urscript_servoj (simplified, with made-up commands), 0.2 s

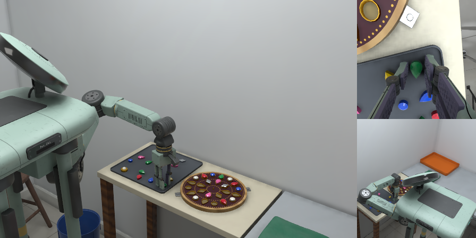R joints -27 108 81 126 70 87 12, 517 -239 25, 0 -1 -100, -93 37 0, 27. Torso joints 545. Base. Camera -656 -950 913, 80 44 -41, 49 -87 2
servoj([-0.4674, 1.8808, 1.4106, 2.1948, 1.2278, 1.5100, 0.2043])
rq_move(197)
set_torso([0.545])
set_base([0.000, 0.000, 0.0000])

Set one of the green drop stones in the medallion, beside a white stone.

rq_move(220)
